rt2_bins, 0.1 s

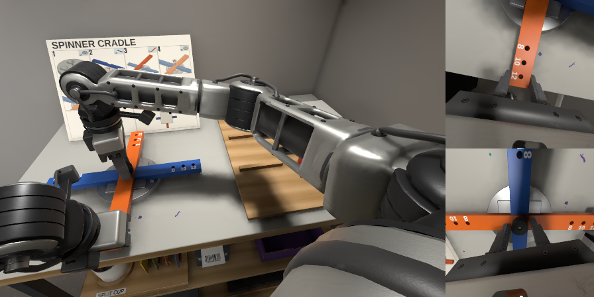R 516 -94 53, 0 0 -100, -96 29 0, 43. L 369 -10 27, 30 -17 -94, -49 -87 0, 36. Base. Head -40 40. Camera 105 -55 399, 58 -49 -64, -65 -76 0

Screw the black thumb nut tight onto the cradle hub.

0 128 128 128 128 128 172 155 128 128 128 128 128 128 252 128 128 128 128 128
